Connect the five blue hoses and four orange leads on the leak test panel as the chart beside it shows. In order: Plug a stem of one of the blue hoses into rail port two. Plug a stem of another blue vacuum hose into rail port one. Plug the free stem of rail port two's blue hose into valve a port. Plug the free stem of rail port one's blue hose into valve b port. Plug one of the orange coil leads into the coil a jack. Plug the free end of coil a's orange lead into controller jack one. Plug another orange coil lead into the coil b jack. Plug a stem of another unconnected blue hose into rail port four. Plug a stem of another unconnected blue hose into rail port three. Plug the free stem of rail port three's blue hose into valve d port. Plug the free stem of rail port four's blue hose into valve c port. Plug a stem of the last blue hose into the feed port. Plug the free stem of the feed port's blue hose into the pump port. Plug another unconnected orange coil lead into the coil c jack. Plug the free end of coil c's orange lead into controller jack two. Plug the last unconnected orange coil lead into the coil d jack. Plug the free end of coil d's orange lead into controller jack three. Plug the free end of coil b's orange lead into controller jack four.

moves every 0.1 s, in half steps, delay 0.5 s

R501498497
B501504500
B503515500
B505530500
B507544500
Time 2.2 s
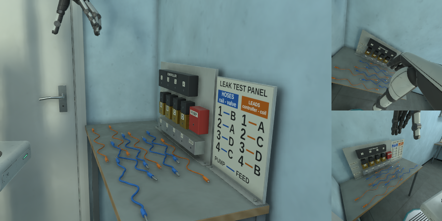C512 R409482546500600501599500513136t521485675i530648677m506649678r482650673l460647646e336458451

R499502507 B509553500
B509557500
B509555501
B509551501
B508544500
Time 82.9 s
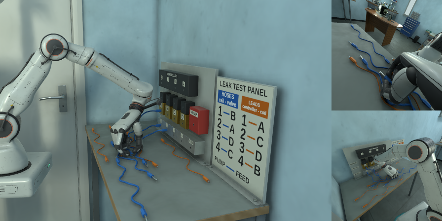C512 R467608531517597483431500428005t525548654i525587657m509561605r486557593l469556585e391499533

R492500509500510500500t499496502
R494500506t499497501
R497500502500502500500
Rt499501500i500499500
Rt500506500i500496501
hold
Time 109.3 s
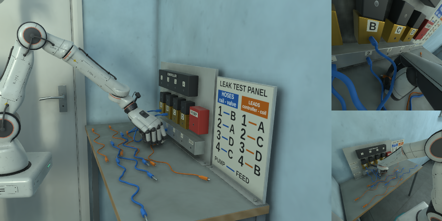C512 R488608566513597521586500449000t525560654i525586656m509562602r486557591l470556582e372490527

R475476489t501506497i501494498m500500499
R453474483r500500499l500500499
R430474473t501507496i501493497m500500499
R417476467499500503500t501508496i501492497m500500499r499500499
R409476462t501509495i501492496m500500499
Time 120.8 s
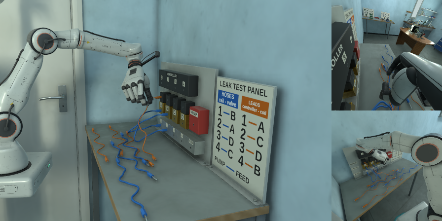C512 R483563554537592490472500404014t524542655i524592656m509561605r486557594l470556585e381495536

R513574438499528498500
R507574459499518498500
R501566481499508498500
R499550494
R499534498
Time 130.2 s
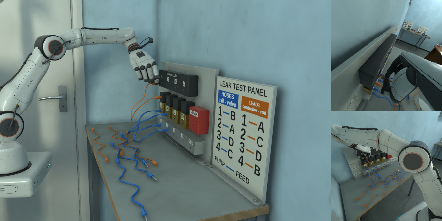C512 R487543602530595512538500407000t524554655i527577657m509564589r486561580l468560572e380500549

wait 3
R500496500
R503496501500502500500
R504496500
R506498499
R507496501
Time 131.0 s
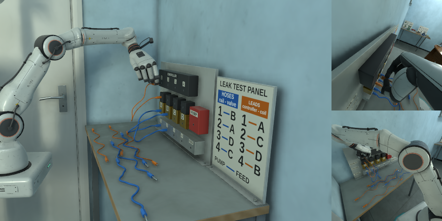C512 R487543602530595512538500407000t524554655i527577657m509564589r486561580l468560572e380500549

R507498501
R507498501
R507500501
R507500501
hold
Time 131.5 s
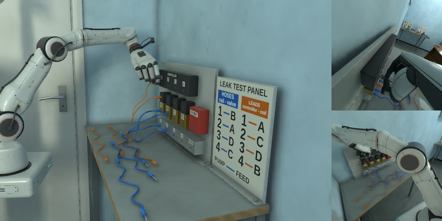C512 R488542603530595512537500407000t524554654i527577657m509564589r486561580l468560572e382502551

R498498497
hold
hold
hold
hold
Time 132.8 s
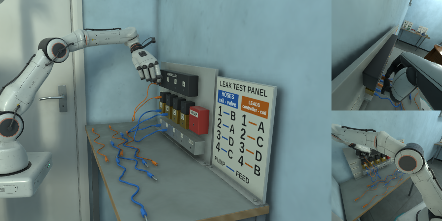C512 R489542603530595512537500407000t524554654i527577657m509564589r486561580l468560572e383503552

R510496501500500500500t505526484i506474481
hold
hold
hold
hold
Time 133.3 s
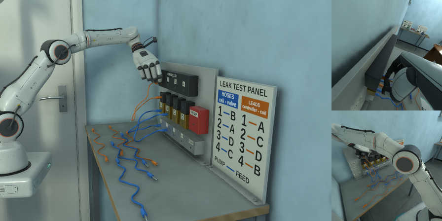C512 R491542604530595512536500407000t523555654i526577657m509564589r486561580l468560572e385505553

R502498496
R497498495
R495498496
hold
hold
hold
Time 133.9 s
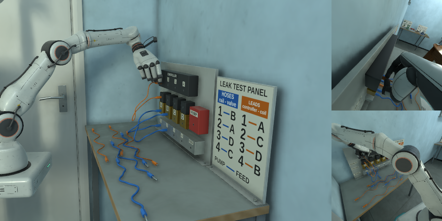C512 R491541604530595512536500407000t523554654i526577657m509564589r486561580l468560572e385505553

hold
R495496496
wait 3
R498496497
R501498497t503521489i504480487
Rt501507497i501493496
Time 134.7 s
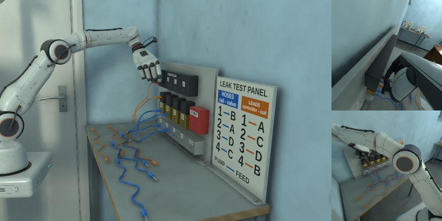C512 R491542604530595512536500407000t524554654i526577657m509564589r486561580l468560572e384504553

Rt500499500i499500500
Rt500498500i499501500
R499498498t501498500i500502500
Rt501498500i500503500
Rt500494500i499507500m500499502r500499502l500499502
Rt500490500i498511499m500499508r500498506
Rt500493500i499509499m500499508r500498505l501498505
Rm500500509r500498509l502497508
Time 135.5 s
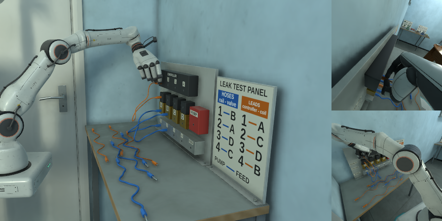C512 R491541604530595512536500407000t523553655i526578658m509564589r486561580l468560572e384504553

Ri500501500m500500503
Rm500500503r500499507l500501504
Rm500500503r500500503l500500503
Rr500500502
Rm500500503l501499502
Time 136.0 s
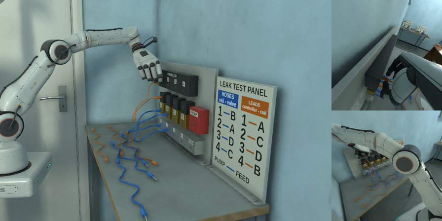C512 R491542604530595512536500407012t524543655i525590657m509563597r486559585l469558576e384504553

hold
Rm500499502
R496496498m500499502
R486482492
R471468486
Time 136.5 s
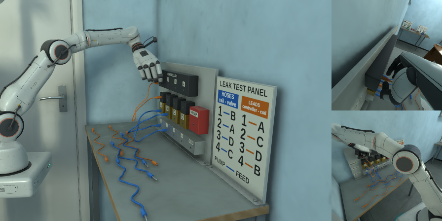C512 R491542604530595512536500407012t524543655i525591657m509563603r486557594l470556584e384504553

R448462477
R432470465500502500500t501499500i500501500
R441474441498510501500
R463478422498518501500
R490494409498524504500t500499500
R508514405499526505500
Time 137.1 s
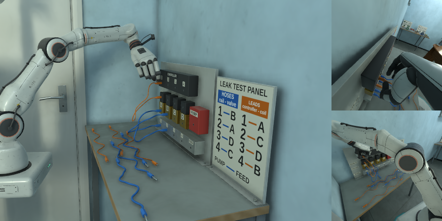C512 R485537601530594512536500407012t524543655i525591657m509561605r486557594l470556584e379500549

R517532408499528505500
R516540410498530504500
R515548413498530504500
R513552414498528504500
R513554414499528503500
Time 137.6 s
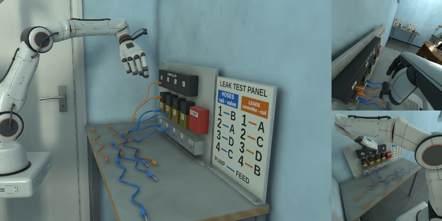C512 R477534581531595507521501402013t525542655i525592657m509562605r486557594l470556584e372492538

R514552419499528503500
R514554419499526503500
R515556420499526503500
R512556420499526503500
R511556422499526503500
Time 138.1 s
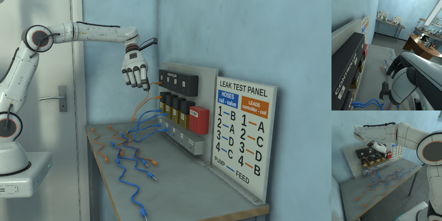C512 R481547558529596499494501400014t525542655i525592657m509562605r486557594l470556584e375492533

R511560422499526503500
R513560426499524503500
R511562427499524503500
R511566430500524500500
R510570437500520500500
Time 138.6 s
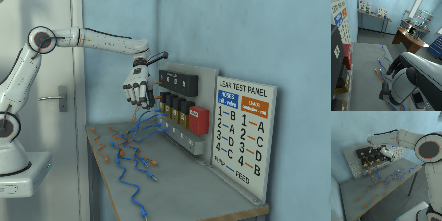C512 R485563536526596492470501405014t525542655i525592657m509562605r486557594l470556584e381494530

R510574444501518502500
R504572463500512500500
R501566481
R497546495
R497532499500500500500
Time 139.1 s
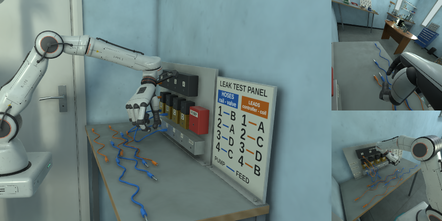C512 R489582517521597488449500414014t525542655i525592657m509562605r486557594l470556584e391498527

R498514501
hold
hold
hold
hold
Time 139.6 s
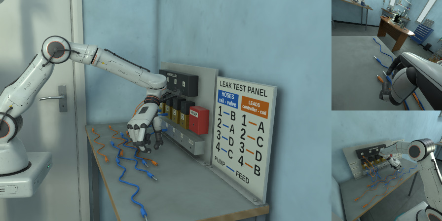C512 R489597511521597486444500417014t525542655i525592657m509562605r486557594l470556584e396502526

R500498500
hold
R498500501
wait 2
R499498498
R501506493500504500500t500502499i500498499
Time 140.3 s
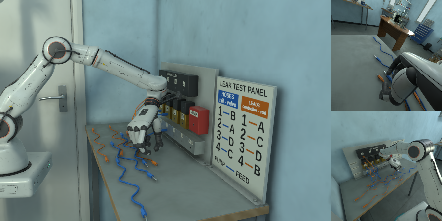C512 R490598512520597486444500417014t525542655i525592657m509562605r486557594l470556584e397502526

R504518484500512500500t500506498i500494497m500500497r500500498l500500498
R506530478500516500500t500502499i500497499m499500500r500499500l501500500
R507536480502514499500t500506498i501494498m500500497r500500497l501500498
R503532485502510499500t500498501i500502501m500500502r500500501l500500502
R501522490500504500500
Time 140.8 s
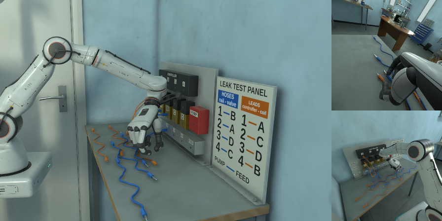C512 R490599511520597486443500418013t525542655i525591657m509562605r486557594l470556584e398503526

R498510497
R499502498i499501501
Rt500503500i500499501
Rt500505500i500496501
hold
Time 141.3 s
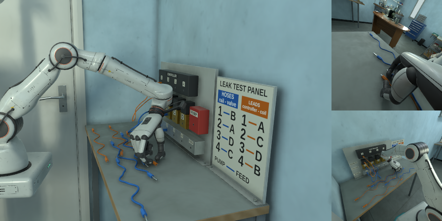C512 R491608507518597484435500424009t525545654i525589656m509561605r486557593l470556584e404508526

Rt500503500i500496500
Rt500502500i500495500
hold
Rt500503500i501495500
Rt500503500i501495500
Rt500503500i501495500
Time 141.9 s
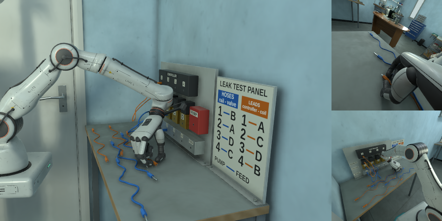C512 R491608507518597484435500424003t525549654i525585656m509561605r486557594l469556585e404508526

Rt500504500i500499500
Rt500502498i500497498m500500499r500500499l501500499
Rt500503498i500496498m500500498r500500498l501500498
Rm500500497r500501497l501500497
R497500499t501504499i501496499m500501497r500501497
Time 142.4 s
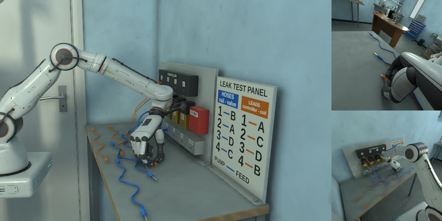C512 R491608507518597484435500424000t525552654i526579657m509561605r486557594l469556585e404508526

Rt501505498m500501497l500500498
R497498499t501506498i501496498r500500498
R497490499t501507498i500495498l500500498
R499478498t501507497i500494497m500500499r500500498
R500458500t502508497i501493497m500500498l500501498
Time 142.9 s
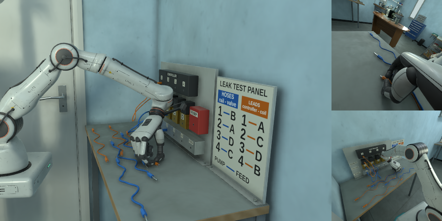C512 R491608507518597484435500424000t524552654i526577656m509562602r486558591l470556582e404508526

R496444500502498499500t502509496i502492496m500500496r499501497l500501498
R476436511500490500500m500500496r499501497l500501497
R455434521499478498500t502510495i502491495m500500496r500501497
R433448536498468497500m500500497r500501497l501501498
R418464542498462497500t501511495i501490495
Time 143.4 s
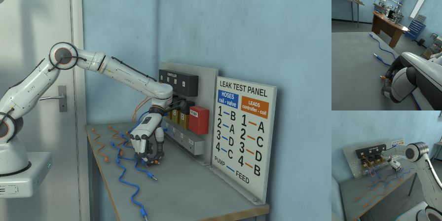C512 R491603507518597484435500424000t524553655i526577657m509562599r486557588l470556579e403506525

R413478545496460498500i501489494
R416482546497460499500t502512494m500500501
R419478548499460498500i502488493r500500501
R423470551499462498500t502513493l500499501
R432460555500466500500t503514493i503487493m500500501
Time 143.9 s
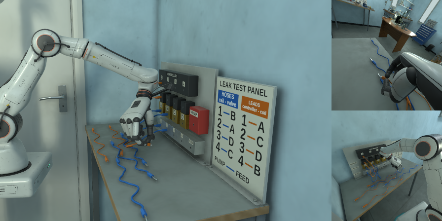C512 R478589515524596489454501411000t524553655i527577657m509562594r486559584l469558576e381493524

R441450559500468500500
R455440558502472499500t502515492i502486492l501500500
R467432560503476501500
R485428562502480499500t503516491i502485491
R498428565501484497500
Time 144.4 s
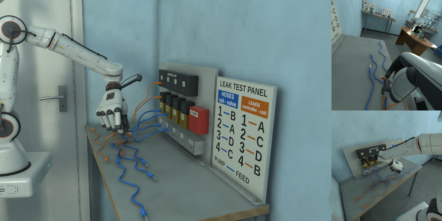C512 R457582529530595497490500400000t524553655i527577657m509562595r486559584l469557577e353485517

R519438565502486492500
R542452566505488488500t503518490i503484490m500500499r500501499l500500499
R563472558504492484500
R577484555504494484500t503519490i502483489
R582490555504492486500
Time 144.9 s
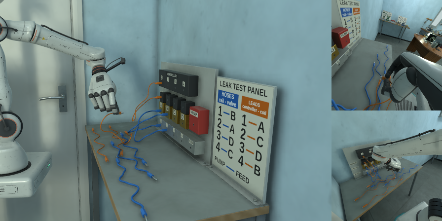C512 R450564546533595503513499401000t524554655i526577657m509562595r486559584l470557577e343484511

R580488556505490493500t504520489i500482488m500501499r499500499l501501499
R569484553500484504500
R562484552497478515500
R565502546496478516500t505521488i505480488m500500499r500500499
R573522539498482513500
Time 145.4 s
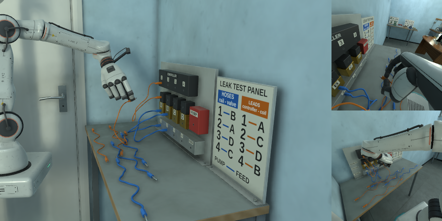C512 R467556563543590509521499402000t524554655i527577657m509562594r486560584l469557576e353485520

R567530529499488507500t505523487i505479487m500500499r500501499
R556524517500492500500
R538514510t505524486i505478485m500500499r500501499l500500499
R524506505
R512502500
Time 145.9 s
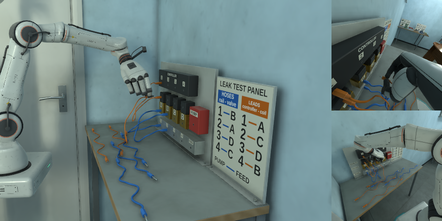C512 R485556578530594512537500407000t524554655i526577657m509563593r486560583l469558575e369490533

Rt505522487i505479486m500501498r500501498l500501499
Rt504518489i503483489m500501496r500501497l500501498
R498498497502500499500t504514492i503487492r499501497l500501497
Rt503513493i501488493l501501499
hold
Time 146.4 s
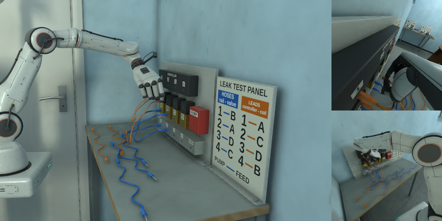C512 R494561581529595513541500409000t524554655i526577657m509563592r486561582l469558574e376494537

hold
hold
R498496497
hold
Rm500500501l500499501
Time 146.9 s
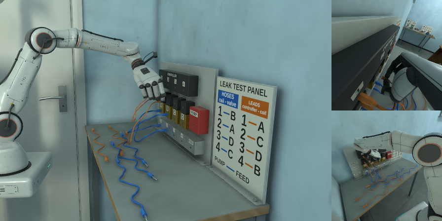C512 R494561581530594514541500409000t524554655i526577657m510564588r485561579l469560571e376493537

hold
hold
R501496497500502500500
R506496499500506500500
R509498500500508500500
